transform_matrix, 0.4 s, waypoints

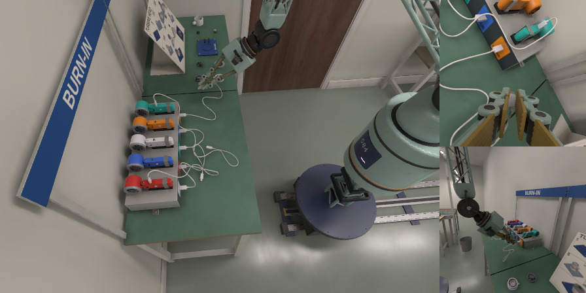R 770 -376 135, 75 3 -67, 55 -59 59, 11. Base. Camera 762 433 892, -4 -52 -85, -100 8 -1
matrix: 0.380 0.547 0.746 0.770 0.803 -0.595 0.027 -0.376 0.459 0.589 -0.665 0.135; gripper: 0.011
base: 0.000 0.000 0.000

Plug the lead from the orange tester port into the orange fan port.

matrix: -0.120 0.693 0.711 0.816 0.991 0.121 0.048 -0.299 -0.053 0.710 -0.702 0.170; gripper: 0.000
